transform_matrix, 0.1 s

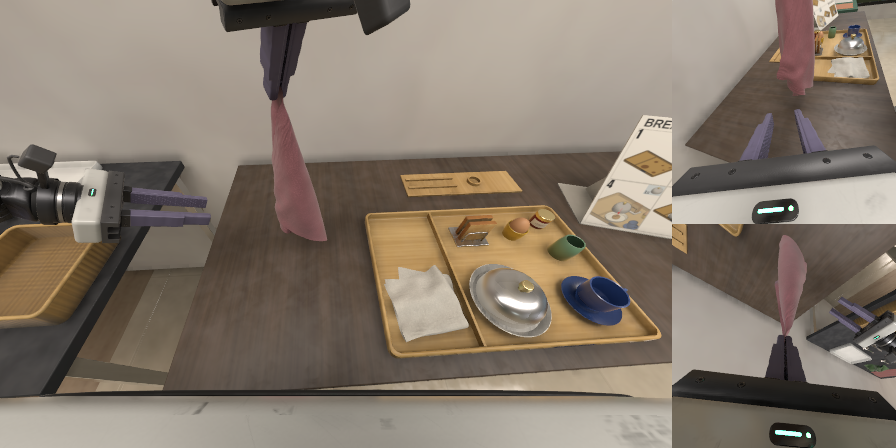R 486 83 1237, 52 34 -79, -55 83 0, 2. L 454 277 1017, 39 -75 -53, -90 -45 -2, 40. Base. Head 0 52. Camera 146 0 1361, 62 0 -78, 0 -100 0
right matrix: -0.656 -0.551 0.515 0.486 -0.433 0.834 0.342 0.083 -0.618 0.001 -0.786 1.237; gripper: 0.002
left matrix: 0.220 -0.895 0.388 0.454 -0.488 -0.445 -0.751 0.277 0.845 -0.024 -0.535 1.017; gripper: 0.040
base: 0.000 0.000 0.000
head: 0.000 0.902

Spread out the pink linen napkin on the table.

right matrix: -0.619 -0.621 0.480 0.469 -0.493 0.784 0.378 0.084 -0.611 -0.003 -0.792 1.236; gripper: 0.000
left matrix: 0.164 -0.944 0.286 0.454 -0.523 -0.329 -0.786 0.275 0.836 -0.020 -0.548 1.017
head: 0.003 0.901
